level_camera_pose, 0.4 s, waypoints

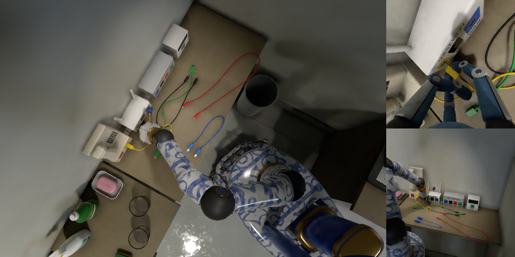R -225 1312 145, -45 86 25, 78 51 -36, 21, tips 0 28 103, 13 3 146, -13 2 146. Base. Camera 1360, -1 99 11, 100 1 0
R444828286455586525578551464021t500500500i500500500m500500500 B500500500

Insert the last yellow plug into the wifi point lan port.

R445828286457586526577550461006i481495491m518496491
